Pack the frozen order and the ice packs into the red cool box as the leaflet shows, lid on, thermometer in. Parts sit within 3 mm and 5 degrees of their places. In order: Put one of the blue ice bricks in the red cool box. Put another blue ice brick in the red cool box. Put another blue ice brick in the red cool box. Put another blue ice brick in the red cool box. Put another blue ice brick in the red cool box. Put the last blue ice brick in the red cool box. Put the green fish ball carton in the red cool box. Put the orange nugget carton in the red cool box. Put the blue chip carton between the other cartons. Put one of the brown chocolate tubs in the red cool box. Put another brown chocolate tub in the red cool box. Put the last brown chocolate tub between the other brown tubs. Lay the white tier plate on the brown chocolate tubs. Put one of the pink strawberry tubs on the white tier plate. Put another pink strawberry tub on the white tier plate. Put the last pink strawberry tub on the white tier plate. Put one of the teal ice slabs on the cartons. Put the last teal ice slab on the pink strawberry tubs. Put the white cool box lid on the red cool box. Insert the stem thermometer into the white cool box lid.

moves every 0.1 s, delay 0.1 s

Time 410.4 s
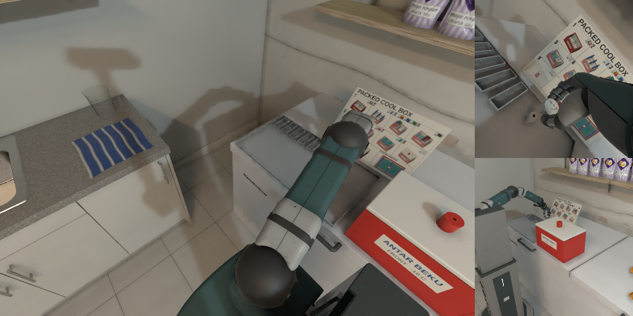C548 R627682432499600501563500578032t515522624i524570625m507570625e564593344 E459548

R490453485499499500500
R485457479
R481461474
R477465470
R476468467
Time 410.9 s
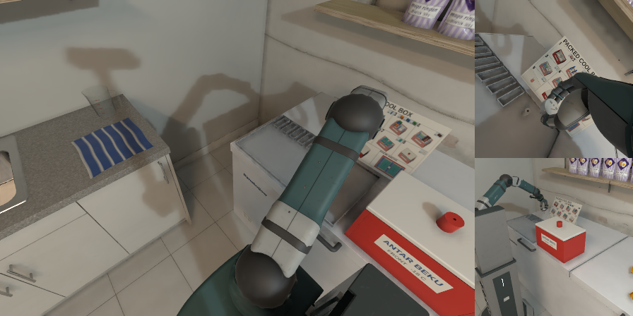C548 R619658422499600501563500578032t515522624i524570625m507570625e557569336 E459548

R475470466499500500500
R475471466
R475471466499499500500
R476472467
R477473469
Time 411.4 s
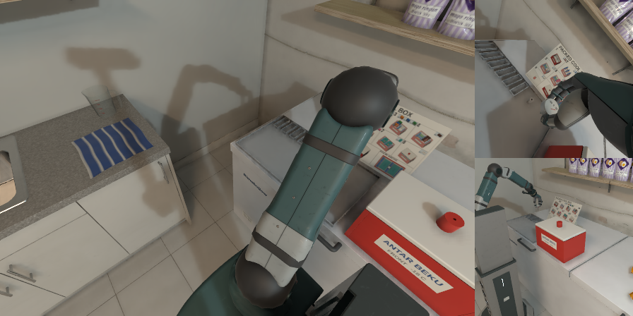C548 R606642404500600501562499579032t515522624i524570625m507570625e545548320 E459548

R481478474
R487484482
R493491490
hold
R500500499
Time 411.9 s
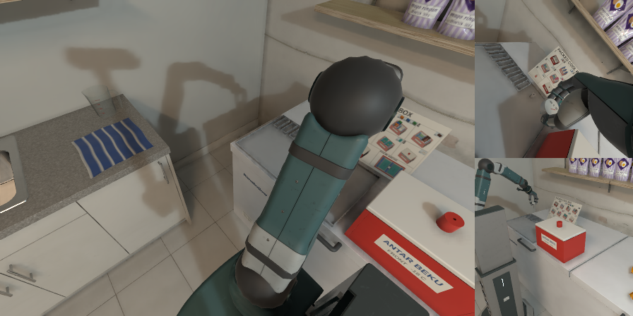C548 R598633394500600501562499579032t515522624i524570625m507570625e535539308 E459548

hold
hold
B498500500
B490500500
Rt502515497 B479500500
B468500499
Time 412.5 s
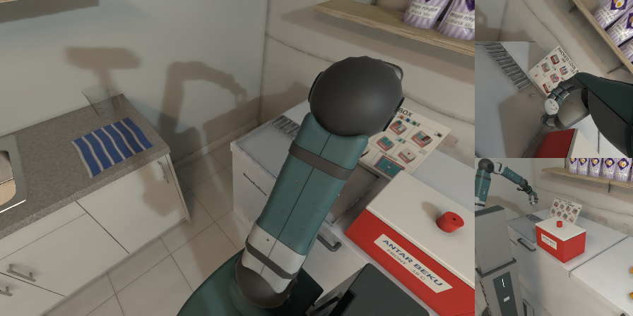C548 R599633393500600500562500579032t515522624i524570625m507570625e536539307 E459548

B459500498
B450500498
B443500498
B438500498
B434500498
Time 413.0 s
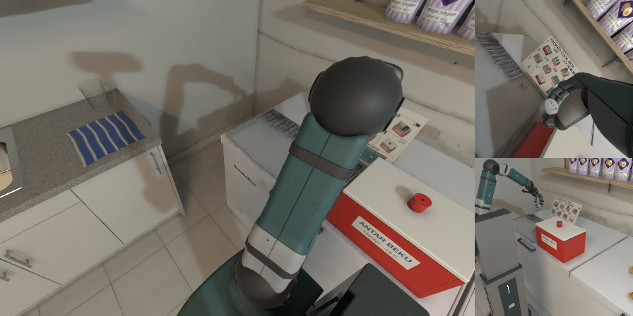C548 R598633394500600500562500579033t516522624i524569625m507570625e536539307 E459548

B433500499
B433500499
B434500498
B438500498
B444500499
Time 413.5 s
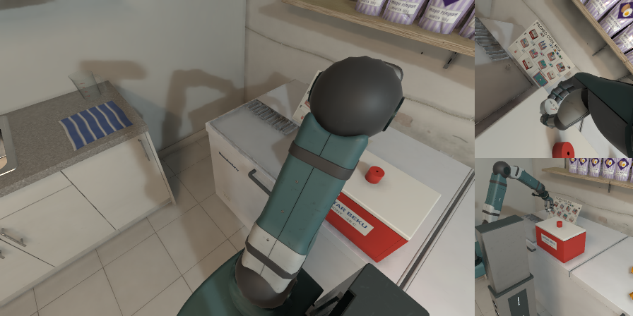C548 R598633394500600500562500579033t516522624i524569625m507570625e535539308 E459548

B451500499
B459500499
B469500500
B480500500
B491500500
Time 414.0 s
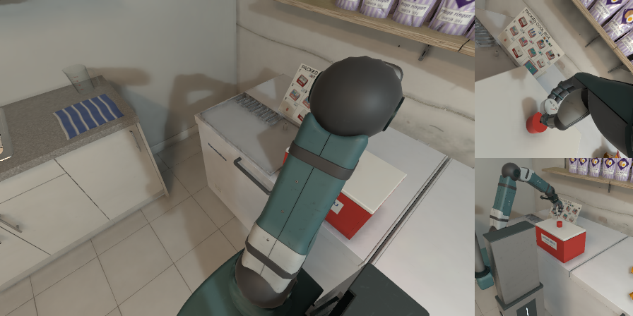C548 R598633394500600500562500579033t516522624i524569625m507569625e535539308 E459548

hold
hold
hold
R501499499500500500500
hold
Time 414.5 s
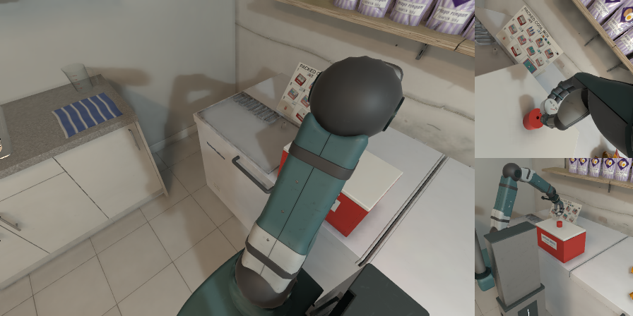C548 R598633394500600500562500579033t516522624i524569625m507569625e535539307 E459548

hold
hold
hold
R501503498
R502507496500501500500
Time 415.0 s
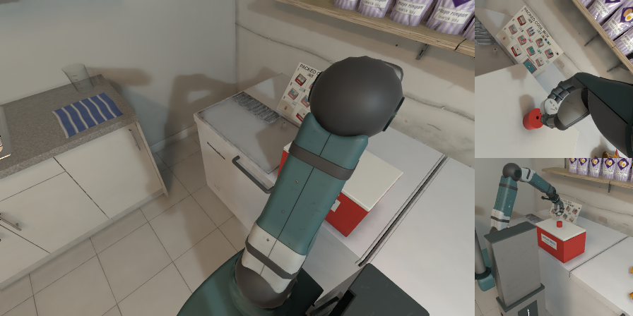C548 R598633394500600500562500579033t516522624i524569625m507569625e535539307 E459548

R503509495
R502508496500501501500
R501504498
hold
R500500500500500500500
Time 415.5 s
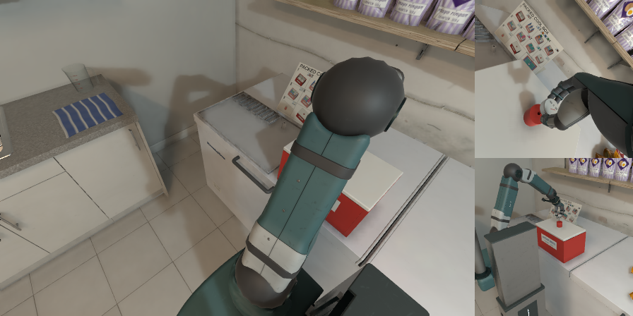C548 R599637392499600500563500577033t516522624i524569625m507569625e536540308 E459548

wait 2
R500502500
R500505500
R500506500
R500506500
R500505499t500516496m499492497
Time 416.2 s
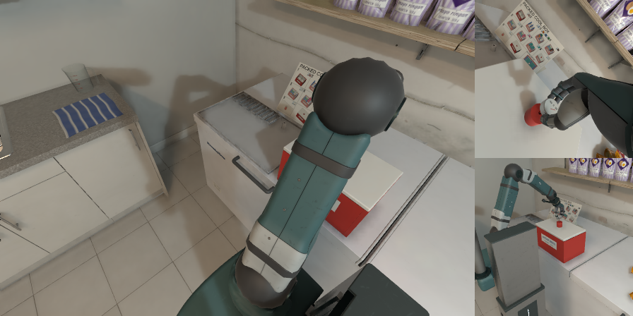C548 R599639392499600500563500577033t516522624i524569625m507569625e537540309 E459548

R500505499
R500505500
R500506500
R500506500
R500505500
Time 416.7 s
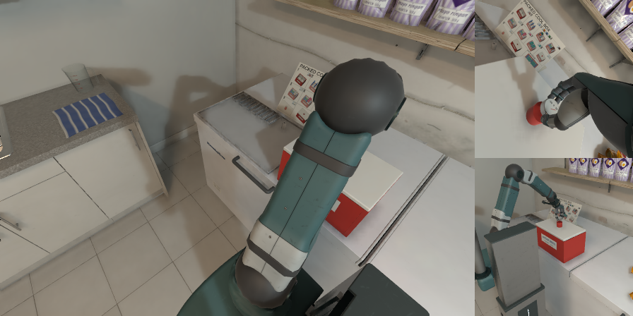C548 R599642392499600500563500577032t515522624i524569625m506569625e538541310 E459548

R500505500
R500506500
R500506500
R500505500
R500505500
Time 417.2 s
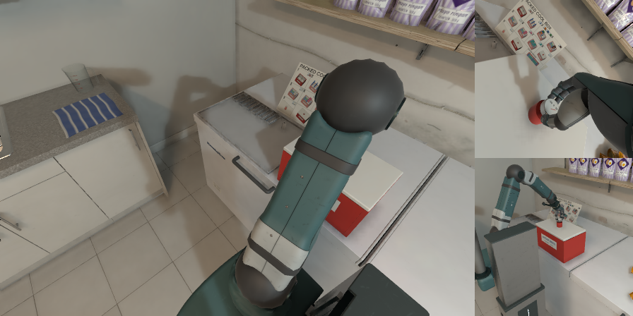C548 R599645392499600500563500577032t515522624i524569625m506569625e539542311 E459548

R499505500
R499506500
R500506500
R500506500
R500500500500500500500
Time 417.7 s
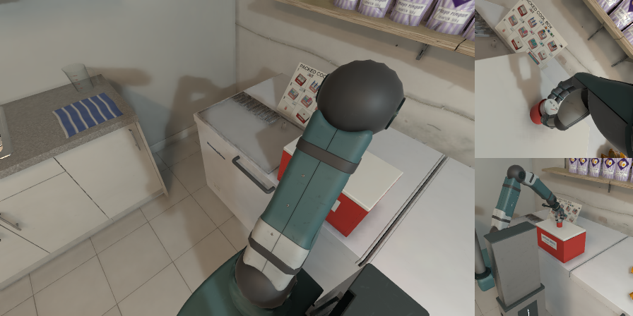C548 R600647392500600500563500577032t515522624i523569625m506569624e540542312 E459548

hold
hold
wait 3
Rt501515497m500493498
Rt501507499i500497499m500497499
Rt500499500i500501500m500501500
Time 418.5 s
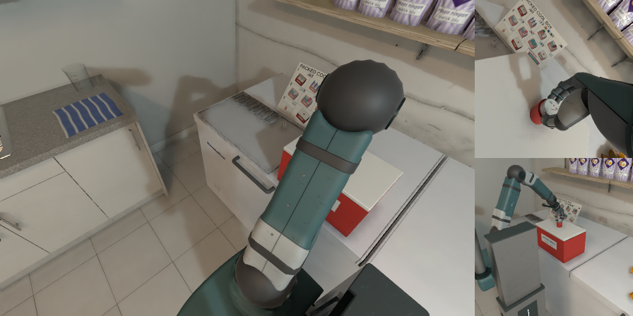C548 R599647392500600500563500577032t515522624i523569625m506569625e539542312 E459548

Rt500498500i500502500m500502500
Rt500496500i500504500m500505500
Rt500490500i500513500m500512500
Rt500490500i500511500m500514500
Rt500494500m500509500
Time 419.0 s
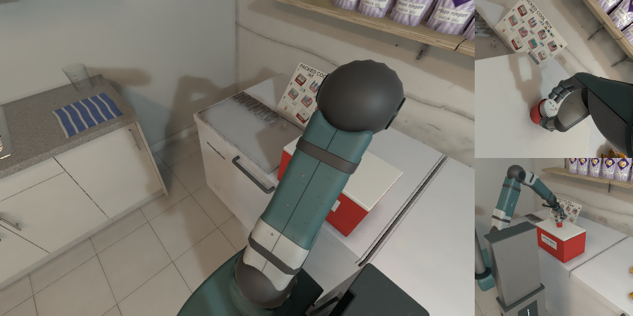C548 R599647392500600500563500577049t515514624i524578625m506578625e539542312 E459548

R500500499m500502500
hold
Rt501501500
R500495500
R500488500
R498483499
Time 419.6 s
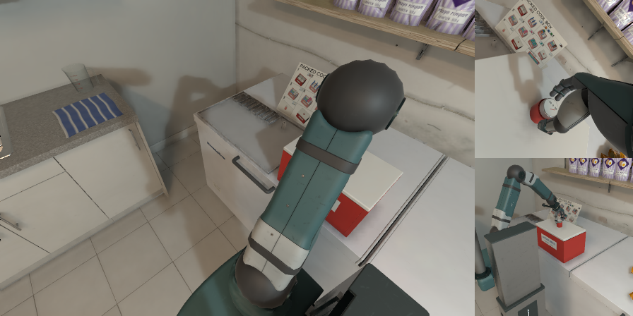C548 R599646392500600500563500577056t515511624i524582625m506582625e539542311 E459548

R497482496
R491482488
R482483477
R474483467
R471482461
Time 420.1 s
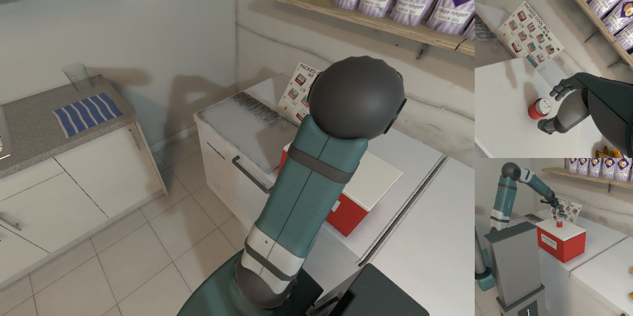C548 R595637386500600500563500577056t515511624i524582625m506582625e533537303 E459548

R471482461
R472483463
R477486470499500501500
R483490478
R491495488
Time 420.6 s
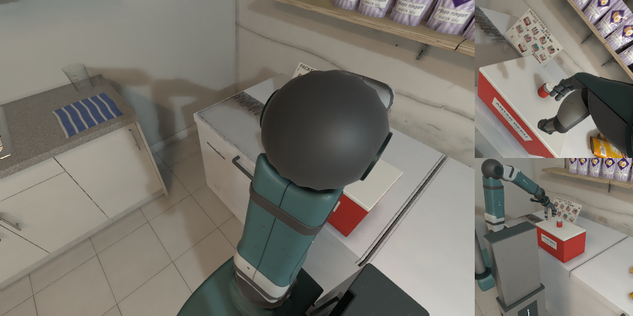C548 R581628368501600501564499577056t515511624i524582625m506582625e517532284 E459548

hold
hold
R500500500
hold
hold
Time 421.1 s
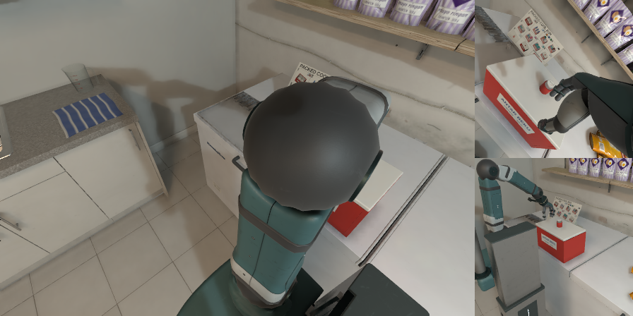C548 R578627364500600500564500577056t515511624i524582625m506582625e514532280 E459548

hold
hold
hold
hold
hold
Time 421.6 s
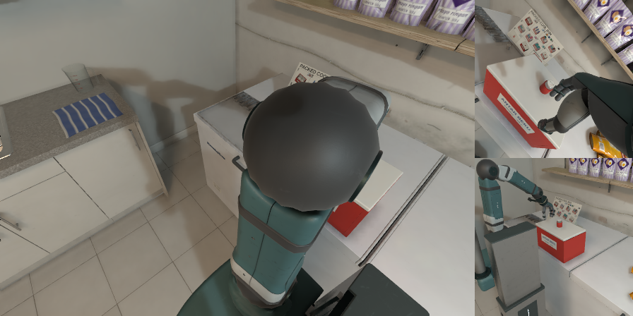C548 R578627364500600500564500577056t515511624i524582625m506582625e514532280 E459548

hold
hold
hold
hold
hold
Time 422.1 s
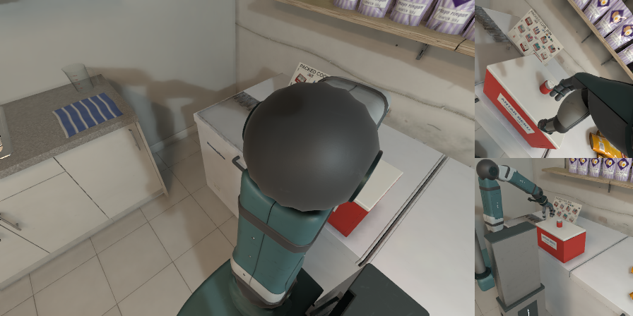C548 R578627364500600500564500577056t515511624i524582625m506582625e514532280 E459548

done
